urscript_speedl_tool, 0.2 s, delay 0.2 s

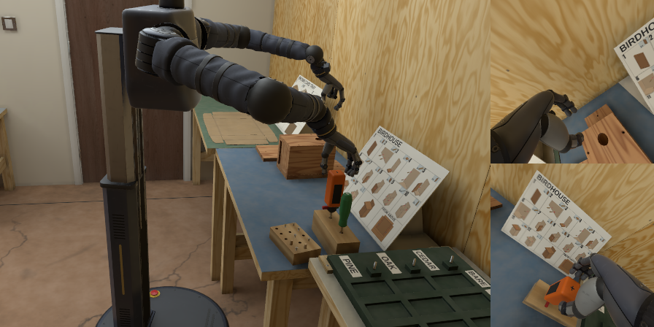R 301 493 1152, 0 100 1, 98 0 20, 58, tips 15 10 125, 21 83 126, 4 84 125, -12 84 122, -28 86 109. L 371 436 1674, -6 100 0, -97 -6 -22, 40, tips 15 -19 124, 24 -74 125, 7 -75 126, -10 -40 66, -22 -39 59. Base. Camera 723, 2 39 92, 100 -6 0

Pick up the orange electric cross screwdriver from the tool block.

speedl(in_tool([-0.003, -0.006, 0.129, 0.00, 0.00, 0.00]), a=5) # right
rq_move(100) # right
set_thumb([0.000, 0.000, 0.000]) # right
set_index([0.000, 0.000, 0.000]) # right
set_middle([0.000, 0.000, 0.000]) # right
set_ring([0.000, 0.000, 0.000]) # right
set_little([0.000, 0.000, 0.000]) # right
speedl(in_tool([0.000, 0.000, 0.000, 0.00, 0.00, 0.00]), a=5) # left
rq_move(150) # left
set_thumb([0.000, 0.000, 0.000]) # left
set_index([0.000, 0.000, 0.000]) # left
set_middle([0.000, 0.000, 0.000]) # left
set_ring([0.000, 0.000, 0.000]) # left
set_little([0.000, 0.000, 0.000]) # left
set_base([0.000, 0.000, 0.00])
